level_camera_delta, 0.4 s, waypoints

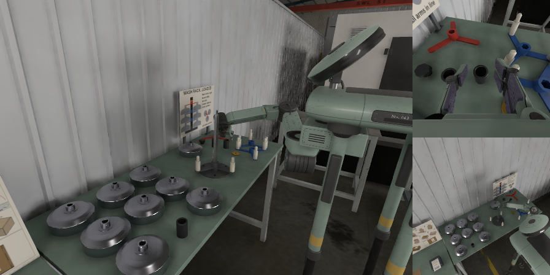R 140 477 1385, 22 62 76, 96 0 -28, 56. Base. Camera 568, 1 33 94, 100 -2 0

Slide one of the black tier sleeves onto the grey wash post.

R503527517500500500500 B500500500
